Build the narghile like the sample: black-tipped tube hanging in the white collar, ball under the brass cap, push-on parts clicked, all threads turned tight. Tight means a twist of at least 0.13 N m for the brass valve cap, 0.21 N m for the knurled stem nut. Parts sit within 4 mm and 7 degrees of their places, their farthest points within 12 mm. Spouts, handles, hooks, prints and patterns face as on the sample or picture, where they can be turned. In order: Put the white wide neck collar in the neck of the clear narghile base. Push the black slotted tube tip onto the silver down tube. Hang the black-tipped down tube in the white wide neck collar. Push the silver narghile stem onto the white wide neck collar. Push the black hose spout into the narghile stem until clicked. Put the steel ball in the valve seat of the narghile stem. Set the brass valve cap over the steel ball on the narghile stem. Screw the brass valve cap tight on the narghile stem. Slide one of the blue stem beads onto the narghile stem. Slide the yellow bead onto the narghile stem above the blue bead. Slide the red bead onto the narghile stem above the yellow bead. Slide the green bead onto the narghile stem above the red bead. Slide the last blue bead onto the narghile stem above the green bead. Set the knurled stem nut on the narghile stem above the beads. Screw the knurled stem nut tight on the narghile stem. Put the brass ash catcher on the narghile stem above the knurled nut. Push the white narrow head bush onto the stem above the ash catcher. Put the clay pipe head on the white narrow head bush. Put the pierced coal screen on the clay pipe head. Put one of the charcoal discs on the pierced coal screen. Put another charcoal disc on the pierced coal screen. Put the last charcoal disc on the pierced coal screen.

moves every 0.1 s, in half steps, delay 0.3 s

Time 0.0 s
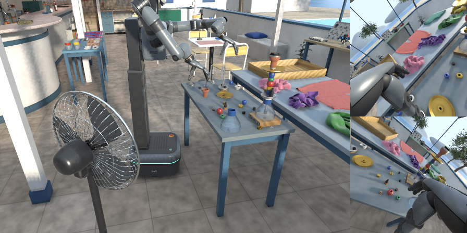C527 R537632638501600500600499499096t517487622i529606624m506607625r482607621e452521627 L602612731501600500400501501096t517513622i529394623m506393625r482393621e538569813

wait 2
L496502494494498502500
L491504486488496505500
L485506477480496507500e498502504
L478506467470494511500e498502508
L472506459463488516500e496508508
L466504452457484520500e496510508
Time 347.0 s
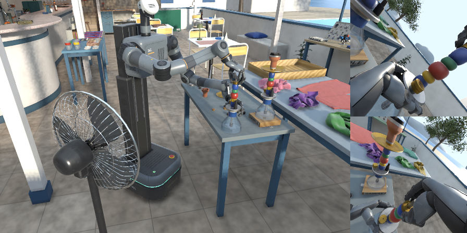C527 R588621593503600506591500458027t515523624i525567625m506566624r487541561e483597564 L586666595449509414414489550080t519499626i529395624m506412625r483403621e522651708

R504498502502398500500t501507500i500495500m500496500r500499505
R504500500502402498500t501507500i500495500m500496500
R502500502502420498500t501507500i500495500m500495500r500500502
R502500502500458500500t500502500
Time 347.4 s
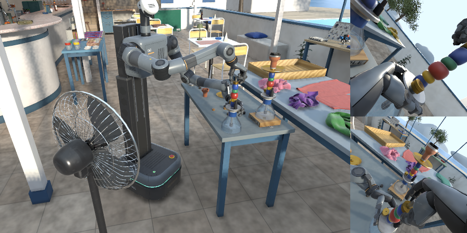C527 R588621593497600506595501533035t516520624i526571625m506571624r487541563e482595563 L586666595449509414414489550080t519499626i529395624m506412625r483403621e522651708

R502502500498502500500t500508498i500498499m500498499
R502502498498548500500t501516496i500494498m500495498r500500497
R500502496498582502500t502525493i499490497m500492497e447526438
R500502498500598500500t503526492i499490497m500492497
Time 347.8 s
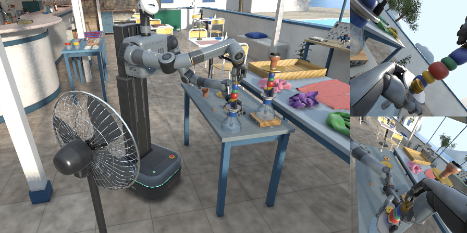C527 R588621593495600505563500577028t517522624i525566625m506566624r487540566e490589573 L586666595449509414414489550080t519499626i529395624m506412625r483403621e522651708

R500502500500602500500i499488497m500492497r500500497
R500502500498604500500t503524493r500500497
R500502500498606500500
R500502500498602500500r500500497 Lt504460498i496530505
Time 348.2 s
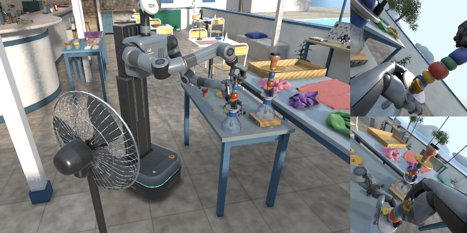C527 R588621592498600507597500526023t516525623i525565624m506564623r487540564e482594562 L586666595449509414414489550080t519499626i529395624m506412625r483403621e522651708

R500502500498584500500t503516496i499492498m500494498r500500499
R502500500498546500500t501504499i500498499m500499499r500500501
Rt500499500i500501500m500501500
Rt501499500i500502500m500501500
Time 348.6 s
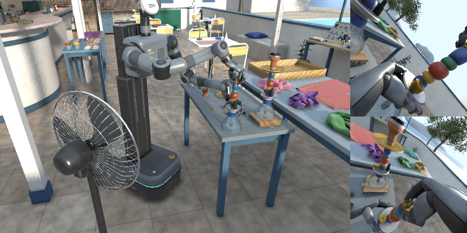C527 R587621592503600507588500453023t515525623i525565624m506564623r487540560e482595563 L586666595449509414414489550080t520499626i529395624m506412625r483403621e522651708

R500502500t501499500i500502500m500502500
Rt501498500i500503500m500502500
Rt501496500i501505500m500506500r500500501
Rt501497500m500506501r500500503
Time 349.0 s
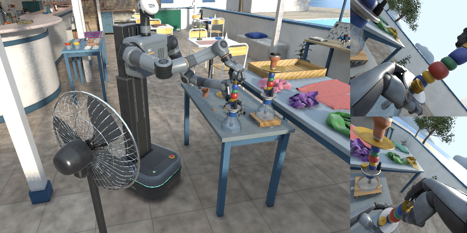C527 R588621592504600506582500442027t515523624i525567625m506566624r487540561e484595566 L586666595449509414414489550080t520499626i529395624m506412625r483403621e522651708

Rt501499500r500500504
R502500498500488500500i500502500
R502500498500454500500r500500502
R502502498502422500500
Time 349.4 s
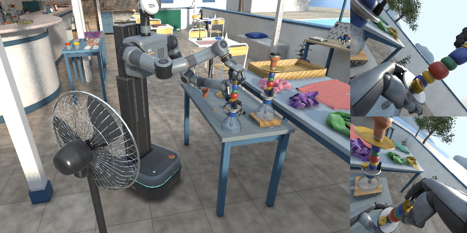C527 R587621592504600506582500442035t516520623i526572624m506572624r487540563e484595566 L586666595449509414414489550080t520499626i529395624m506412625r483403621e522651708

R502502498502404500500r500500501e479494475
R504500498502396500500
R504500502502394500500
R504500502502396498500t500503500i500497500m500497500
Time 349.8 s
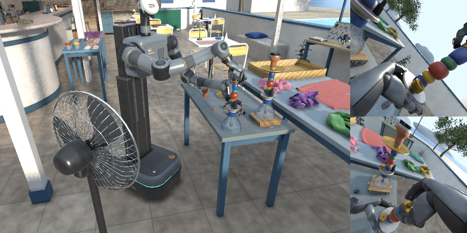C527 R588621593502600507596500471036t517520623i526573625m506573624r487540566e481596562 L586666595449509414414489550080t520499626i529395624m506412625r483403621e522651707

R504498500502402498500t500505500i499492500m500495500
R502498502502416500500i499493500
R500500504502450500500t500499500m500495500
R502502502500492500500t500499500i500496500m500495500
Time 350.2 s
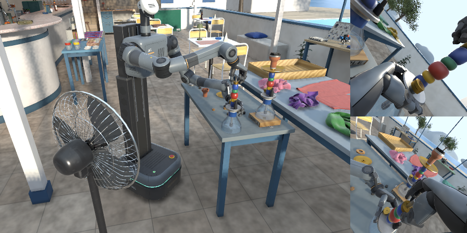C527 R588621593496600506584500555034t517521623i526572625m506572624r487540566e483593564 L586666595449509414414489550080t520499626i529395624m506412625r483403621e522651708

R502502496498540500500t500503500i500499500m500500499
R500502494498576500500t501510498i500497499m500499499r500500499
R498502496498594500500t502519496i500494498m500496498r500500497e450536448 Lt502460498
R500502498498600500500t502524493i499489496m500491497
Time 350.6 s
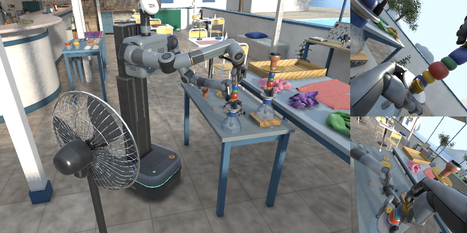C527 R588621593494600505568500573029t517519624i525565625m506565624r487540566e490589572 L586666595449509414414489550080t520499626i529395624m506412625r483403621e522651707

R500502500500606500500i499488496r500500497
R500502498500608500500t503522494i499486496m500491497r500500497
R500500498500602500500i499487496
R500500498498588500500t503516496i499490497m500493497
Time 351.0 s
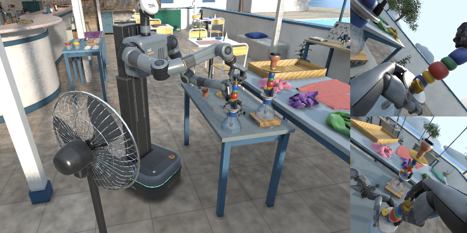C527 R588621592499600506599501511023t516525623i525565624m506565623r487540564e481595562 L586666595449509414414489550080t520499626i529395624m506412625r483403621e522651707

R500500498498554500500t501506499i500497499m500497499r500500501
Rt500499500i500501500m500501500
Rt500499500i500501500m500501500
Rt501498500i500502500m500502500r500500501
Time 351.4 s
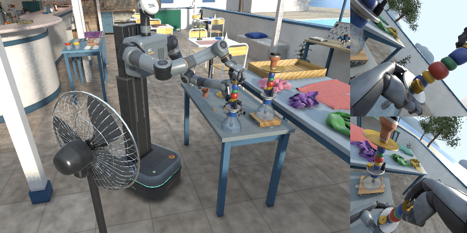C527 R588621592504600506584500445023t515525623i525565624m506565624r487540561e483596565 L586666595449509414414489550080t520499626i529395624m506412625r483403621e522651707

Rt500498500i500502500m500502500
Rt500497500i500503500m500503500
Ri500503500
Rt501499500i500503500m500503500r500500501
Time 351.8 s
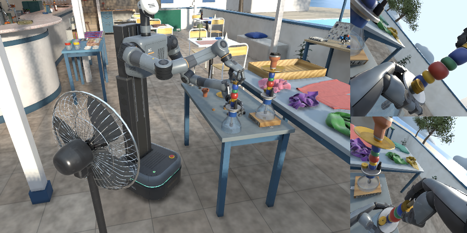C527 R587621592504600505582500442028t515523623i525568625m506567624r487540563e484596566 L586666595449509414414489550080t520499626i529395624m506412625r483403621e522651708

R502502498500494500500i500503500m500503500r500500502
R502502500502466500500r500500503
R504502500502436500500t501500500
R504500498502416500500
R502502500502406500500r500500501
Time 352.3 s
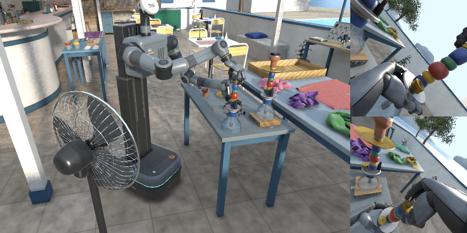C527 R587621592504600505583500444034t515521623i526571625m506571624r487540564e484596566 L586666595449509414414489550080t520499626i529395624m506412625r483403621e522651707

R502500500502404500500
R504500500502406500500t501502500i500497500m500498500
R504498502502410498500t500504500i500495500m500493500
R502500502502420498500t500504500m500496500
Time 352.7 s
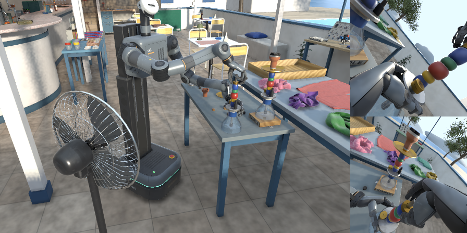C527 R588621592500600507600501499035t516521623i526573625m506572624r487540566e480596562 L586666595449509414414489550080t520499626i529395624m506412625r483403621e522651707

R502500502502452498500t500499500i500495500m500496500
Ri500495500m500496500
hold
R502502496498506502500t500506500i500499500m500499500
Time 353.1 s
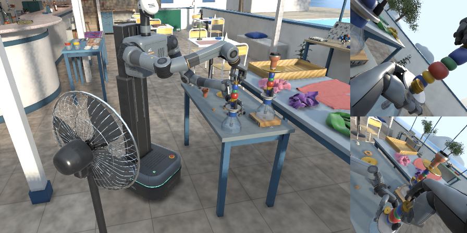C527 R588621593496600506580500561029t517522623i525569625m506568624r487540567e486593567 L586666595449509414414489550080t520499626i529395624m506412625r483403621e522651707

R502502496498528502500t501517497i500495498m500497498r500500498
R502502496500550500500t501522495i499493497m500494497r500500497
R500502498500566500500t502522494i499491497m500493497
R502500498498574500500t503524493i499489497m500492497r500500497
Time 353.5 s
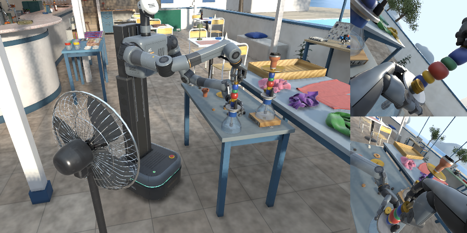C527 R588621593495600506576500565027t517520623i525564625m506565624r487540567e487592568 L586666595449509414414489550080t520499626i529395624m506412625r483403621e522651707

R502500498498574500500t505524492i499488496m500491496r500500497
R502500498500576500500
R502500498500576500500t506523493i499489496r500500497
R500500498500576500500t506522494e511498512
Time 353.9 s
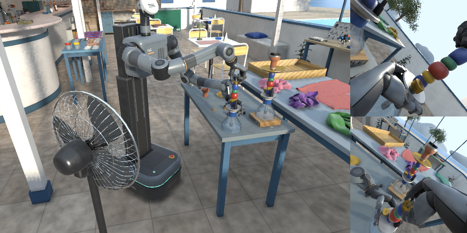C527 R588621593498600506597501524023t515525623i525564624m506564623r487540564e481595562 L586666595449509414414489550080t520499626i529395624m506412625r483403621e522651707

R500500498500572500500t506524493r500500497
R500500498498562500500t507527491i499486495m500489495r500501497
R500500498498538500500t507530489i499485495m500487495
R500500498500514500500t508532488i499484494m500486494
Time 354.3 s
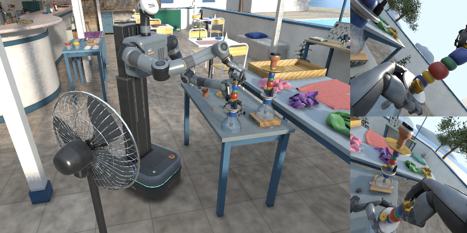C527 R588621592502600507595500469023t515525623i525564624m506565623r487540560e481596563 L586666595449509414414489550080t520499626i529395624m506412625r483403621e522651707

Rr500501499
Rt509531488r500502499
Rt507524492i499488496m500489495r500501500
Rt502508499i500496499m500496499
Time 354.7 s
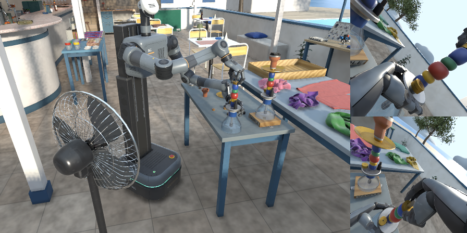C527 R588621593504600505582499442022t514526623i525564624m506565623r487541557e484596566 L586666595449509414414489550080t520499626i529395624m506412625r483403621e522651707

Rt500499500i500501500m500501500r500499501
Rt500499500i500501500m500501500
R500500498500494500500t500499500i500502500m500502500r500499500
R502502498500458502500t501498500i500502500m500502500
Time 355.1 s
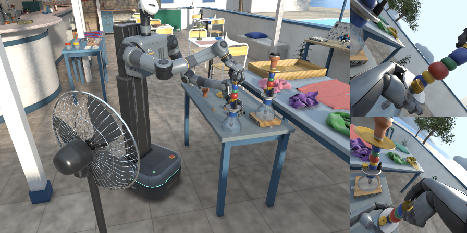C527 R588621593504600506582500443023t514525623i525564624m506565623r486543557e484596566 L586666595449509415414489550080t520499626i529395624m506412625r483403621e522651707

R502502500502418502500t501496500i500505500m500505500r500499501e473498469
R502500500502400500500t502497500i500505500r500499505
R502498500502402498500t503503501i500498501m500498501r500499510
R504500502502438498500t503506501m500497501
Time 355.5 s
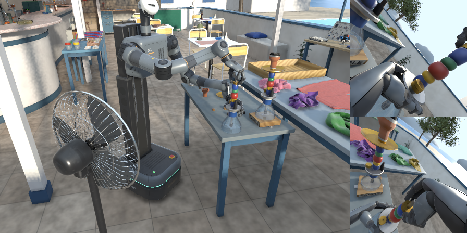C527 R588621592503600506589500454028t513523623i525567624m506568624r487542557e483596564 L586666595449509415414489550080t520499626i529395624m506412625r483403621e522651707

Ri500496500r500500505
Rt501501500i500495500m500495500
R500500498502506500500t501511497i500494498m500496498r500500499
R500502498500528500500t503526492i499488496m500490495r500500497
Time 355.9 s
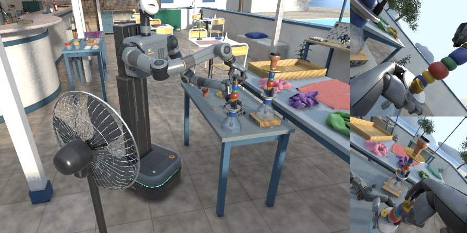C527 R588621592499600506599500515030t516522624i525568625m506569625r487540565e480595561 L586666595449509415414489550080t519499626i529395624m506412625r483403621e522651707

R500502498500552500500t504537486i499483494m500486493
R500500498500568500500t504532489i499485495m500488495r500500497
R502500496498574500500t507533488i499484495m500486495r500500497
R502500496498572500500t510536486i499482494m500484494r500500497e523490521
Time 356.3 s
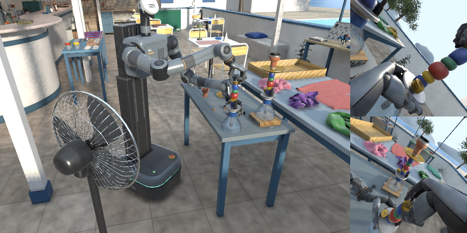C527 R588621592500600507600500507024t516524623i525565624m506565624r487540566e480595561 L586666595449509415414489550080t519499626i529395624m506412625r483403621e522651707

R500500496500564500500t512537485m500483493r500500497
R500500494500540500500t512534487i499484494m500484493r500500497
R498500494t513530489i499486495m500486494 L500508500
R498500494500504502500t513527491i499488496m500488495r500501497
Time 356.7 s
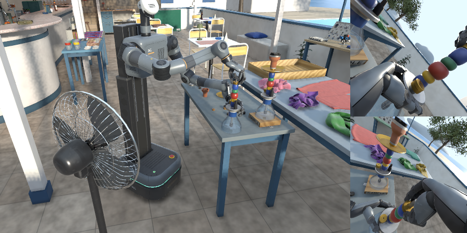C527 R588621593503600506590499457022t510526623i525563624m506566624r487540562e482595564 L586666595449509415414489550079t519499626i529395624m506412625r483403621e522651707

Rt513524493i499489496m500489496
Rt512523493i499490496
Rt509517496i499492497m500492497
Rt502506499i500497499m500497499
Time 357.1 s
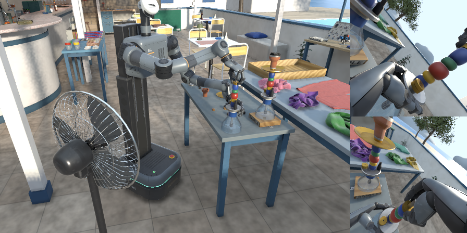C527 R588621592505600505582499443022t512526623i525563624m506566624r487541559e484595565 L586666595449509415414489550079t520499626i529395624m506412625r483403621e522651707

R500500500t499500500i500500501m500501500r500500501
Rt499499500i500501500m500501500
R500500500500494500500t500499500i500501500m500502500
R500502500502456500500t500498500i500501500m500502500 L500508502
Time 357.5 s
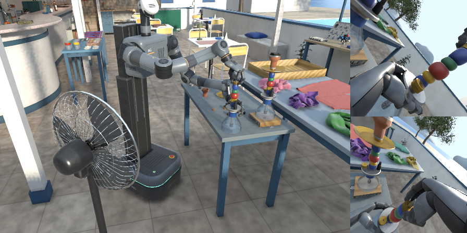C527 R588621592504600505582500442024t513525623i525564624m506566624r487541557e484595565 L586666595448509415415489551079t520499626i529395624m506412625r483403621e522651707

R502502500502418502500t501495500i501506500m500505500r500499501
R502502500502400500500t503496500i501507500m500506500r500499505
R504498500502402498500t505505500i500496499m500497500r500499509
R504498502502438498500i499494500m500495500
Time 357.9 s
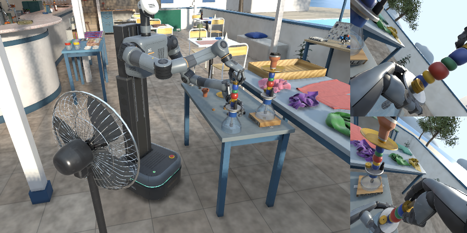C527 R588621592503600506589500454028t512523623i525567625m506569624r487541558e483595564 L586666595448509415414489551079t520499626i529395624m506412625r483403621e522651707

Ri499495500m500495500
Rt501500500i500497500m500495500
R502502500502506500500t501505499m500499499
R502502500500528500500t503521495i499490497m500492497r500500498e496498496
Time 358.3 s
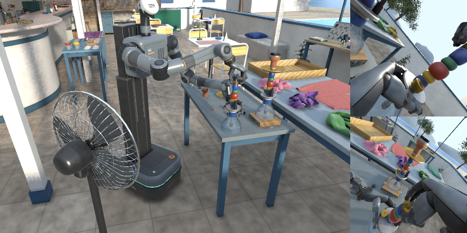C527 R588621592499600506599500515029t516522624i525567625m506569625r487540566e480595561 L586666595449509415414489550079t520499626i529395624m506412625r483403621e522651707

R500502500498552500500t505536487i499484494m500486494r500500497
R500500500500566500500t506543481i498480492m500482492
R500500500500574500500t508541482r500500497
R500500496498574500500i498480492m500480491r500500497
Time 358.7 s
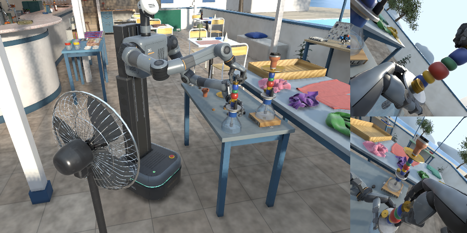C527 R588621592500600507600500507025t515523623i525564625m506566624r487540567e480595561 L586666595449509415414489550079t520499626i529395624m506412625r483403621e522651707

R500500492498566500500t510537485i499483494r500500497
R498500490500540500500t511534487i499486495m500481493r500500497
R498500494500516502500t513530489i499490496m500483493r500500497e504490504 L500506502
Rt505522492i500498499m500485494 Lt500462497
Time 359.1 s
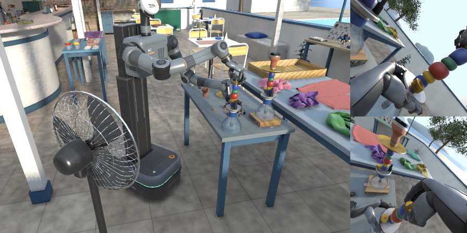C527 R588621593503600507593500463021t512527623i525561624m506568624r487540563e482595564 L586666595449509415414489550079t520499626i529395624m506412625r483403621e522651707

Rt498509497i500504501m500488496r500501497
R498502496t496504499i500499500m500492498
R498502502500498500500t497499501i500498500m500497500 L506492500t501473492i499514497m500504499r500504500
R496500506t498496502i500498500m500499501r500501499 Lt501488493i499515494m500511498r501509500
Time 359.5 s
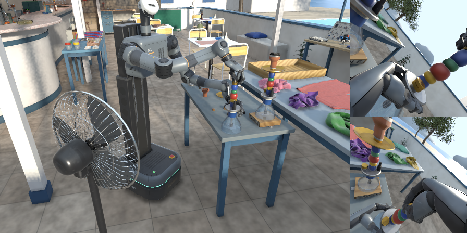C527 R588621592505600506581500442000t522542619i524554621m506563623r487540559e484594566 L586666594449509415414488550077t521498626i529398625m506412625r483403621e522651707

Rt498494503i500499501m500501502r500502499 Lt501490494i499510495m500514499r501513500
R498500506t498493503 Lt501487495i499518495m500525498r502517500
Rt498493502i500504501m500503501r500500501 Lt501496499i499510498m500517499r502518500
Rt499494502i501506501r500499503 Lt500505502i500505500m500509500r502519500
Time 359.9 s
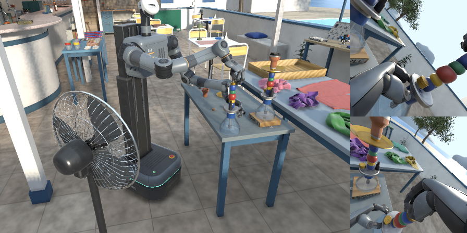C527 R588621591505600506581500441000t519544619i524556623m506558622r487541557e484594565 L586668595449509415414488550023t517462622i526428626m506416624r483407621e522651707

Rt499493502m500503501r501496508 Lt499515505i500497501m500499501r502517500
Rt499492502i500504501m500503501r500497512 Lt499535505i502480502m500483502r500498501
Rt499490502i500505501m500505501r500498512 Lt500538503i503471501m500471501r498474500
Rt500488500i501510500m500510500r500500510
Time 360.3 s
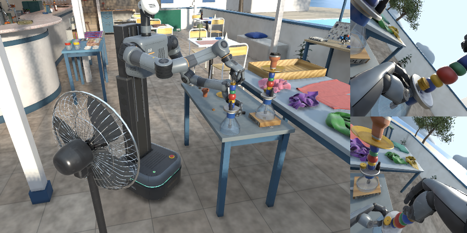C527 R588621592504600506581500442007t518536622i525559624m506560624r486543556e484594565 L587668595449509414414487550002t518456619i525438624m506437623r485428621e522651707

Ri501510500m500510500r500500508
Rr500501505 Lt500499500i500503499m500503500r500503499
R500502504500486500500r500500503 Lt500498500i500501499m500503500r500503499
R498500504500456500500r500501501 Lt500502500i500498499m500498500r500498500
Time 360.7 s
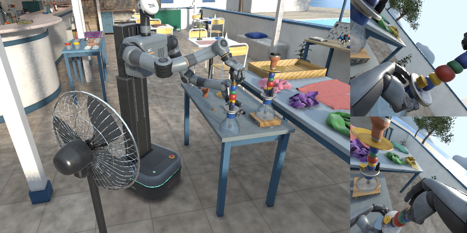C527 R588620592504600506581500442023t517526624i525566625m506566625r487540567e484594565 L586668595449509414414487550063t517493624i527415626m506412625r484414622e522651707

R498498502500430500500r500501500 Li500495499
R500498502502414500500 Li500495500
R500498504502408500500r500501499 Li500496500
R500496504502408498500r500501499 Li500497500
